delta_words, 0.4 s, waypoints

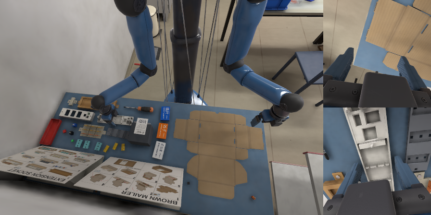R -390 901 379, 0 100 0, -14 0 -99, 71. L 441 814 287, 0 100 0, -100 0 -2, 94. Base. Camera 921, -9 89 44, 99 10 0

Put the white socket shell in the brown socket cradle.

R right 0 close 7 L right 0 B500500500
